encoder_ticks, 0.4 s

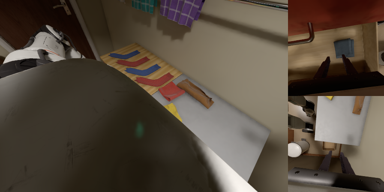R joints 108 59 -88 108 98 -98 -40, 452 -283 1032, 14 0 -99, 99 -1 14, 34. L joints 56 82 -123 91 72 -22 23, 220 536 587, 4 3 -100, -2 -100 -3, 50. Torso joints 339. Base. Head 50 55. Camera 117 55 1297, 37 44 -82, 77 -64 0
3272,2721,1041,3280,3161,936,1597,34,2682,2985,651,3079,2863,1798,2305,50,339,0,0,2048,2616,2675

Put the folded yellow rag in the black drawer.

3272,2722,1041,3281,3161,936,1597,34,2742,3089,714,3220,2857,1639,2286,50,339,0,0,2048,2615,2674
